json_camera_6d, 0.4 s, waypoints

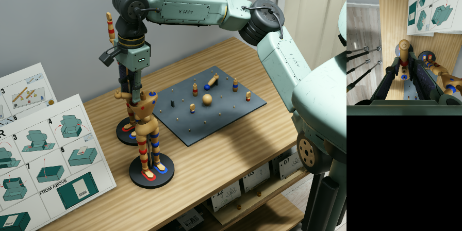R -105 -58 1178, -4 79 61, -61 -50 61, 20. Base. Camera 1058, -5 -75 -66
{"arm": {"position": [-0.105, -0.058, 1.178], "rotation": [-0.791, 0.352, -0.501, -0.611, -0.503, 0.612], "gripper": 0.020}, "base": [0.000, 0.000, 0.000]}

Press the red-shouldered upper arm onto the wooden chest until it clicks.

{"arm": {"position": [-0.105, -0.052, 1.183], "rotation": [-0.791, 0.352, -0.500, -0.611, -0.503, 0.611], "gripper": 0.000}, "base": [0.000, 0.000, 0.000]}
